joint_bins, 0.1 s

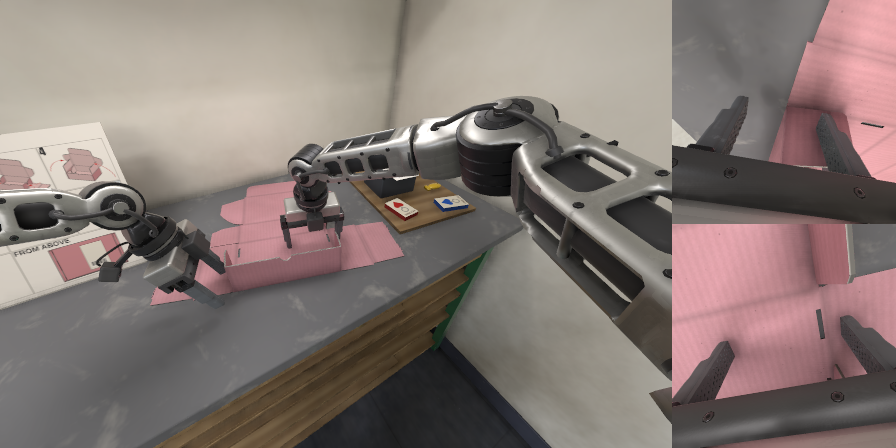R joints 97 8 -117 63 -79 64 -130, 568 -53 816, 16 0 -99, 5 -100 1, 108. L joints 101 46 -116 100 -68 54 -44, 452 142 839, 1 -38 -92, 100 4 0, 70. Torso joints 333. Base. Head -11 39. Camera 121 -18 1218, 76 -15 -63, -20 -98 0

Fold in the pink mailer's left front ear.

128 128 128 128 128 128 128 254 127 120 130 125 127 127 134 163 128 128 128 128 128 128
